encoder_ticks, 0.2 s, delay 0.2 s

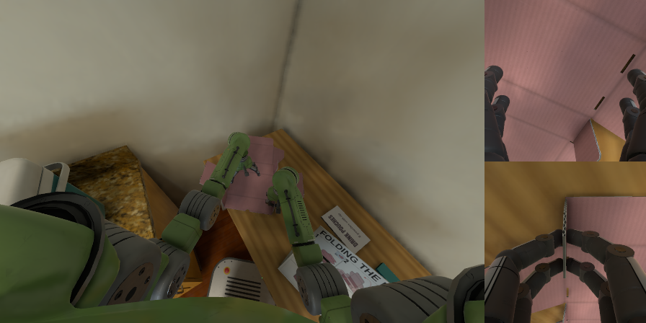R joints -17 -29 64 65 38 -116 -36, 439 -93 65, 8 1 -100, -3 100 0, 0, tips 18 -6 146, 18 6 146, -18 5 146, -18 -7 146. L joints -12 5 55 35 43 -114 -17, 555 74 80, 0 -10 -99, -40 91 -9, 126, tips 18 74 146, 18 -74 146, -18 -74 147, -18 74 147. Torso joints 779. Base. Camera 106 12 817, 59 10 -81, 16 -99 0
1853,1717,2778,2782,2478,723,1643,0,18,-6,146,18,6,146,-18,5,146,-18,-7,146,1915,2100,2675,2443,2543,749,1856,126,18,74,146,18,-74,146,-18,-74,147,-18,74,147,779,0,0,2048

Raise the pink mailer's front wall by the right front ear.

1853,1717,2779,2782,2479,721,1642,0,18,17,133,18,-27,123,-18,-27,123,-18,27,123,1902,2113,2647,2448,2523,754,1802,126,18,73,147,18,-74,147,-18,-73,147,-18,74,147,779,0,0,2048
